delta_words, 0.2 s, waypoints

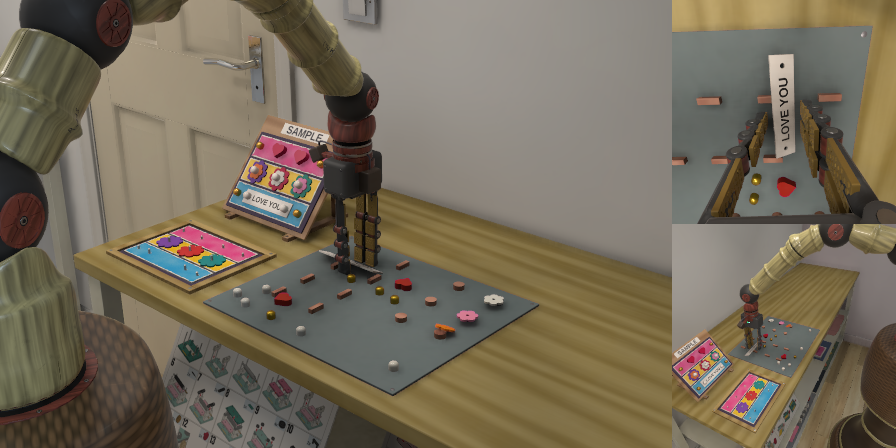R 12 696 1499, 0 100 0, 69 0 72, 40. Base. Camera 716, -1 39 92, 100 3 0

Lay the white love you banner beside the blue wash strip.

R down 2 tipaway 0 close 15 B500500500
